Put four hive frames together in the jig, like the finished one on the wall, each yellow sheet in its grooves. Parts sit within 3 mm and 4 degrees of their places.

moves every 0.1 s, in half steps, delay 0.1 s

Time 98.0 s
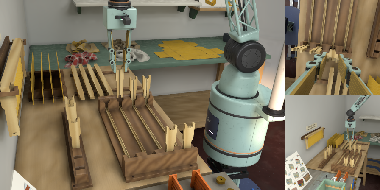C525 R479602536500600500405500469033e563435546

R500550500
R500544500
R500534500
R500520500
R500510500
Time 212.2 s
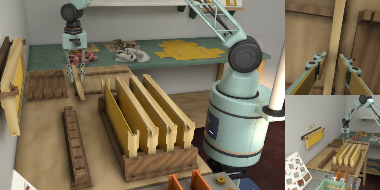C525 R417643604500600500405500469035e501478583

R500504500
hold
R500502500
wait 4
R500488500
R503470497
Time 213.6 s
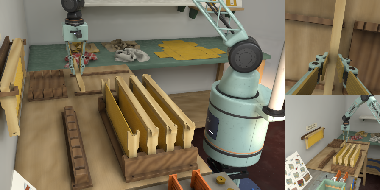C525 R420629599499600501405499470024e509469578

R545444413
R548452408
R549460406
R549464405
R550468403
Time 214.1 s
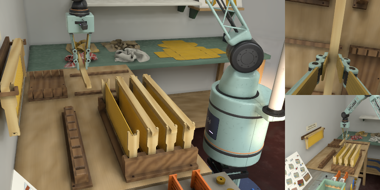C525 R432615576499600502405499469024e524455564

R553472401
R553474401
R553476401
R553478401
R553482399
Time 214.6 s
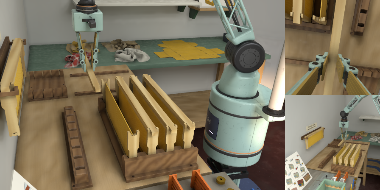C525 R445608550499600502405499470024e536447551

R551482399
R551482399
R553482399
R553486399
R553488399
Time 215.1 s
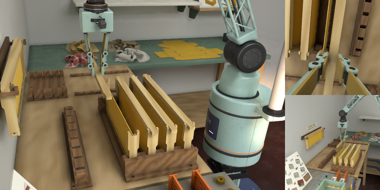C525 R458603524499600502405500469024e548442540

R551488399
R554492398
R554494398
R551500399
R547508406
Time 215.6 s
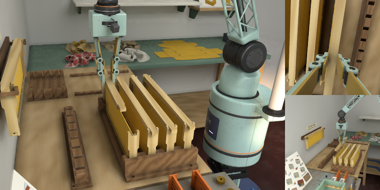C525 R472600498499600502405500470024e557439530

R543518417
R528526446
R514528471
R503518490
R501506498
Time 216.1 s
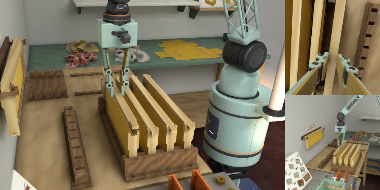C525 R481604481500600502405500469024e558440521

hold
hold
R501510498
R500518500
R500524500
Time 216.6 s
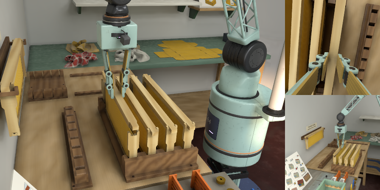C525 R481606480500600500405500469024e557441521

R500522500
R500520500
R500516500
R500512500
R500508500
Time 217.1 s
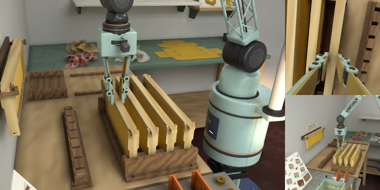C525 R481611480500600500405500469024e553443519

R500506500
R500504500
R500504500
hold
hold
R500502500500500500511
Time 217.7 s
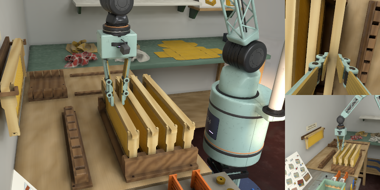C525 R481613480500600500405500470024e552443519

hold
hold
R500496500
R500484500
R502468501
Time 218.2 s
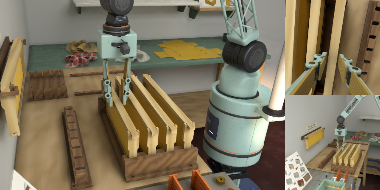C525 R481612480500600500405500470035e553443519

R506442502
R510418503500500500540
R517398505500500500540
R523394507500500500540
R527396509501500498540
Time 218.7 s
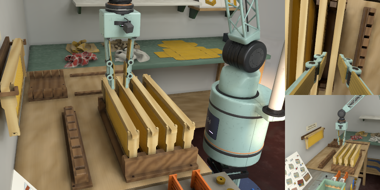C525 R483593481499600500405499470039e564437525

R521408507501500498540
R515432505501500498540
R511456506501500496536
R504480501
R500496500
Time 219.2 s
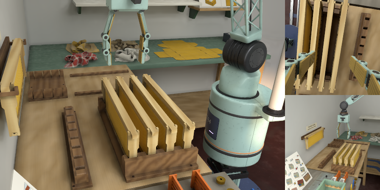C525 R488574483499600500405499470109e578432533

hold
hold
hold
hold
hold
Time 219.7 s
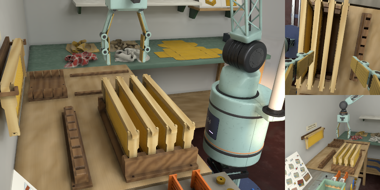C525 R488575483500600500405500470109e578432532

hold
hold
hold
hold
hold
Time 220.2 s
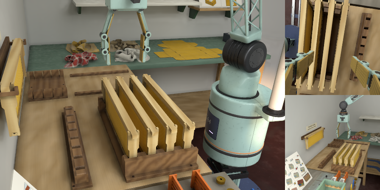C525 R488575483500600500405500470109e578432532

done
